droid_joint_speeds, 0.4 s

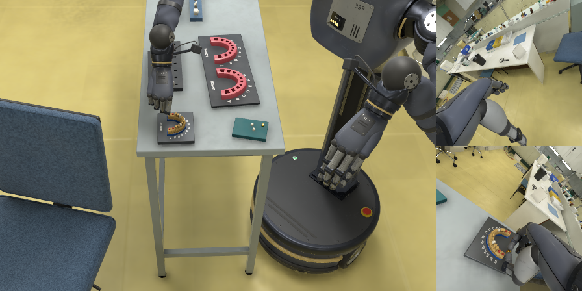R joints 91 63 -118 95 105 -28 -27, 537 -290 57, -1 0 -100, 68 73 -1, 0, tips 18 35 106, 19 56 108, 6 43 71, -10 41 63, -21 40 57. L joints 60 48 -24 112 56 -108 34, 533 298 334, 0 0 -100, -100 0 0, 96, tips 15 12 123, 21 -106 124, 4 -106 125, -13 -107 122, -28 -104 102. Torso joints 746. Base. Camera 1223 611 1178, -47 -46 -75, -73 69 3

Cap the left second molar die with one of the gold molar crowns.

[-0.03, -0.01, 0.00, -0.01, 0.00, 0.03, 0.00, 1.00, 0.000, 0.000, 0.000, 0.000, 0.000, 0.000, 0.000, 0.000, 0.000, 0.000, 0.000, 0.000, 0.000, 0.000, 0.000, 0.00, 0.00, 0.00, 0.00, 0.00, 0.00, 0.00, 0.00, 0.000, 0.000, 0.000, 0.000, 0.000, 0.000, 0.000, 0.000, 0.000, 0.000, 0.000, 0.000, 0.000, 0.000, 0.000, 0.000, 0.000, 0.000, 0.000]
